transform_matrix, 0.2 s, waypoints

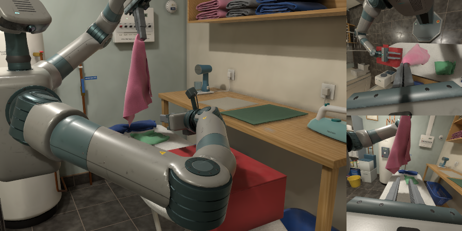R 489 -85 1091, 0 98 -18, 100 0 0, 30. L 476 93 1361, -6 -43 -90, -21 89 -41, 2. Base. Camera 37 -1008 1369, 44 86 -25, 89 -46 -2
right matrix: 0.001 1.000 -0.003 0.489 0.177 0.003 0.984 -0.085 0.984 -0.001 -0.177 1.091; gripper: 0.030
left matrix: -0.976 -0.208 -0.064 0.476 -0.160 0.887 -0.434 0.093 0.147 -0.413 -0.899 1.361; gripper: 0.002
base: 0.000 0.000 0.000

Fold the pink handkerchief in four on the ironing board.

right matrix: 0.002 1.000 0.012 0.489 0.179 -0.013 0.984 -0.084 0.984 0.001 -0.179 1.091
left matrix: -0.974 -0.216 -0.066 0.477 -0.167 0.885 -0.435 0.094 0.153 -0.413 -0.898 1.361; gripper: 0.000
